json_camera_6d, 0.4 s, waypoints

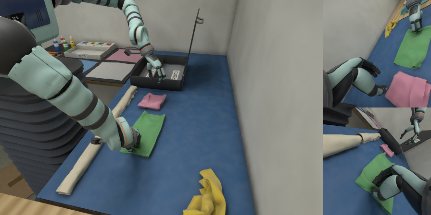R -102 148 683, 1 79 61, 27 -59 76, 8, tips 13 32 102, 18 50 103, 3 54 104. L -27 -127 860, 3 83 56, -76 -34 54, 33, tips 12 -17 104, 18 -63 105, 3 -63 105. Base. Camera 527, 0 -81 -58
{"right": {"position": [-0.102, 0.148, 0.683], "rotation": [-0.963, -0.157, 0.218, 0.268, -0.592, 0.760], "gripper": 0.008, "thumb": [0.013, 0.032, 0.102], "index": [0.018, 0.050, 0.103], "middle": [0.003, 0.054, 0.104]}, "left": {"position": [-0.027, -0.127, 0.860], "rotation": [-0.644, 0.443, -0.624, -0.765, -0.345, 0.544], "gripper": 0.033, "thumb": [0.012, -0.017, 0.104], "index": [0.018, -0.063, 0.105], "middle": [0.003, -0.063, 0.105]}, "base": [0.000, 0.000, 0.000]}

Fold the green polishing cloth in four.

{"right": {"position": [-0.102, 0.149, 0.684], "rotation": [-0.963, -0.156, 0.219, 0.268, -0.591, 0.761], "gripper": 0.012, "thumb": [0.013, 0.028, 0.104], "index": [0.018, 0.052, 0.105], "middle": [0.003, 0.053, 0.104]}, "left": {"position": [-0.027, -0.127, 0.860], "rotation": [-0.644, 0.443, -0.624, -0.765, -0.345, 0.544], "gripper": 0.033, "thumb": [0.013, -0.017, 0.104], "index": [0.018, -0.063, 0.105], "middle": [0.003, -0.063, 0.105]}, "base": [0.000, 0.000, 0.000]}
